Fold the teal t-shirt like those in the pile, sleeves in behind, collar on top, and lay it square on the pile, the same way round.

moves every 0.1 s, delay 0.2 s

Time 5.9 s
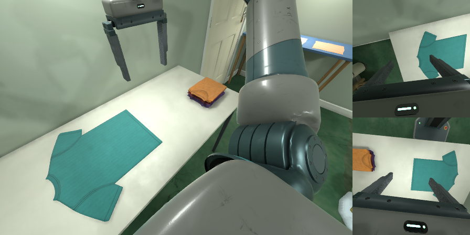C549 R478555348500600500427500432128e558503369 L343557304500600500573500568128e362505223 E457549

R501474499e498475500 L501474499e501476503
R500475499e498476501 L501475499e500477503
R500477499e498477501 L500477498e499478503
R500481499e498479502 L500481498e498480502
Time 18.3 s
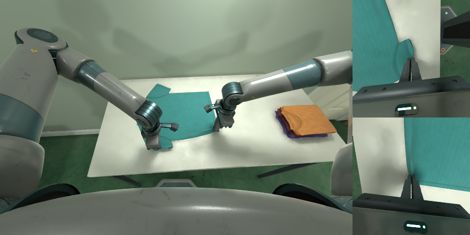C557 R554657331501600494495506600004e626548322 L479652307500600494505494400004e405551339 E500557

R499492503493500499500 L499476514492500499500e491474495
R500493504493500499500 L499477517492500499500e489483494
R500494504492500499500 L498480520493500499500e488488494
R499494505492500500500 L498481521493500500500
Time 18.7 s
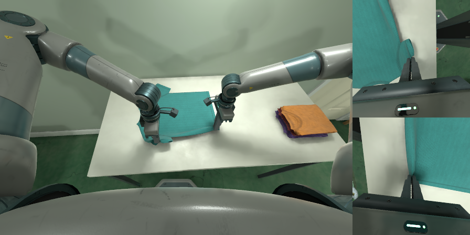C557 R553654332501599484495516599004e624546323 L478643312500599484505484401004e401541337 E500557

R499494506492500500500 L498482523492500500500
R499495506493500499500 L498485524492500500500
R499495506493500499500 L498488526492500499500
R499495506493500499500 L498490527493500499500
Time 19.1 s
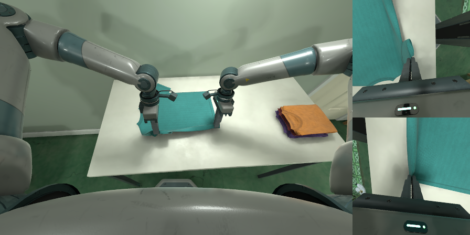C557 R553651335501597475495526597004e622545325 L478636320501597474505474404004e398538336 E500557

R499496507492500500500 L498492528493500500500
R499497507492499500500 L498494528493500500500e508505504
R500498507492500500500 L498497528493500500500
R500499507493500499500 L498500529493500500500
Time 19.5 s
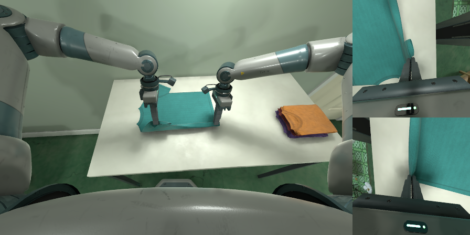C557 R553650337502594465495535594004e619547327 L477632330502594465505465407004e399540336 E500557

R499500507493500499500 L498503528493500500500
R499500506493500499500 L498504526493500499500
R499499504 L498503517
L499501508
